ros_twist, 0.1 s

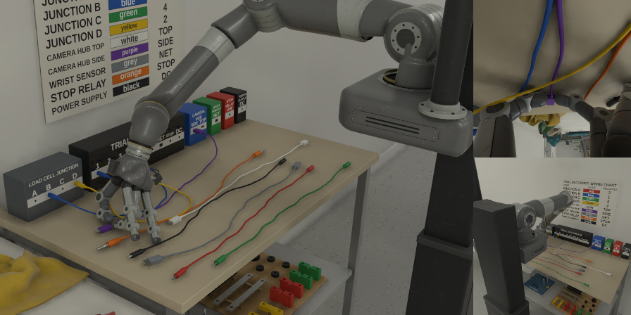R 597 412 7, 2 50 -86, -99 15 6, 11, tips 0 -20 158, 30 126 156, 0 14 160, -30 122 160. Base. Camera -388 1323 761, 52 -76 -40, -82 -58 3

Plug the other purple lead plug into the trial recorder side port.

twist: {linear: {x: 0.000, y: 0.000, z: 0.000}, angular: {x: 0.00, y: 0.00, z: 0.00}}
gripper: {position: 0.000}
thumb: {thumb_x: 0.000, thumb_y: 0.000, thumb_z: 0.000}
index: {index_x: 0.000, index_y: 0.000, index_z: 0.000}
middle: {middle_x: 0.000, middle_y: -0.013, middle_z: 0.000}
ring: {ring_x: 0.000, ring_y: 0.000, ring_z: 0.000}
cmd_vel: {linear: {x: 0.000, y: 0.000}, angular: {z: 0.00}}
